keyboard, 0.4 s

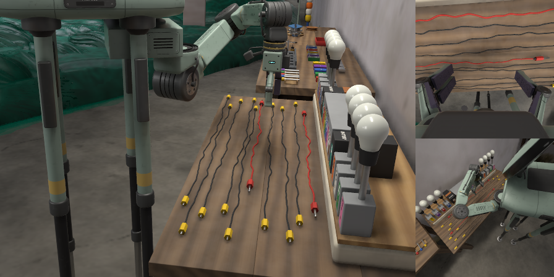R 194 412 1356, 0 100 0, -22 0 -98, 116. Base. Camera 588, 1 37 93, 100 -2 0

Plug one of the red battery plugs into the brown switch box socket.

> d9 f11 s56 i1 e15 l1 x55
